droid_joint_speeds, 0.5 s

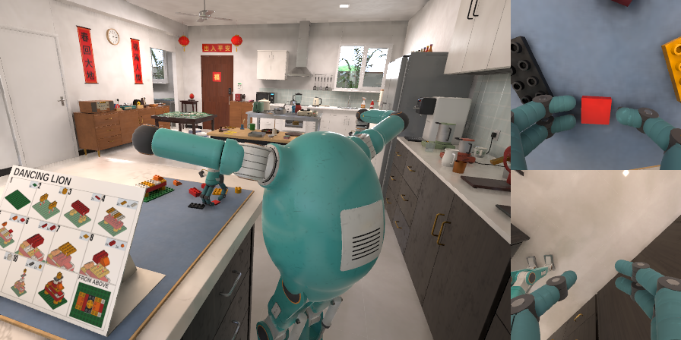R joints 78 105 -76 70 -72 88 -104, 362 -661 121, -1 -1 -100, -4 -100 1, 45, tips 0 -32 146, 12 30 146, -12 31 147. L joints 90 78 -85 131 -90 74 8, 344 230 11, -1 0 -100, 44 -90 -1, 41, tips 0 30 129, 12 -29 130, -12 -29 130. Torso joints 477. Base. Camera -629 620 502, 82 -49 -31, -50 -86 4

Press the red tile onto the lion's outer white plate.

[0.00, 0.00, 0.00, 0.00, 0.00, 0.00, 0.00, 0.64, 0.000, 0.000, 0.000, 0.000, 0.000, 0.000, 0.000, 0.000, 0.000, 0.00, 0.00, 0.00, 0.00, 0.00, 0.00, 0.00, 0.79, 0.000, -0.014, -0.001, 0.000, 0.018, 0.000, 0.000, 0.018, 0.000, 0.000, 0.000, 0.000, 0.000]
